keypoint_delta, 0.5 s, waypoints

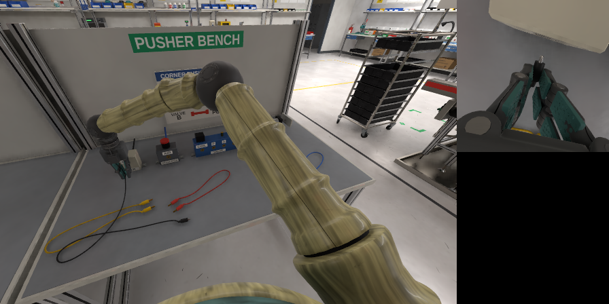R -454 546 537, 0 100 0, 94 0 33, 12. Base. Camera 1427, 0 63 78, 100 0 0

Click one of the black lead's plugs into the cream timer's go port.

R496502503512500506489500498 B500500500
